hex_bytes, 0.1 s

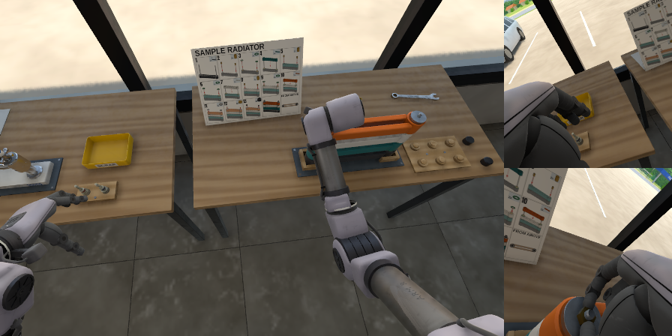R 239 634 453, 0 100 1, 42 -1 91, 4, tips 14 33 108, 22 58 109, 5 45 62, -12 43 56, -28 40 51. L -383 538 123, 19 98 6, 30 0 -95, 96, tips 15 12 123, 26 -105 124, 5 -106 125, -16 -106 122, -40 -102 103. Base. Head -17 64. Camera 873, 0 90 44, 100 0 0

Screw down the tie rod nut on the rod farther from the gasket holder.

7FC7F48008047F9A90FFF800800800800800800800800800800800800800800800800800800800800800000800800800800800800800800800800800800800800800800800800800800
